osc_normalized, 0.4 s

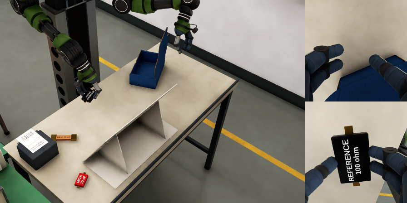R 252 -199 899, -2 -1 -100, -94 -35 2, 41, tips 0 -34 145, 12 24 146, -12 25 146. L 410 286 1007, 21 0 -98, 0 -100 0, 35, tips 0 26 146, 12 -25 147, -12 -25 147. Base. Camera 1246 -901 2012, -47 55 -69, 73 69 5

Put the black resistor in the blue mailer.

[0.172, 0.241, 0.209, 0.158, 0.000, 0.410, 0.58, 0.000, 0.000, 0.000, 0.000, 0.000, 0.000, 0.000, 0.000, 0.000, 0.000, 0.000, 0.000, 0.000, 0.000, 0.000, 0.45, 0.000, 0.000, 0.000, 0.000, 0.000, 0.000, 0.000, 0.000, 0.000, 0.000, 0.000, 0.000]
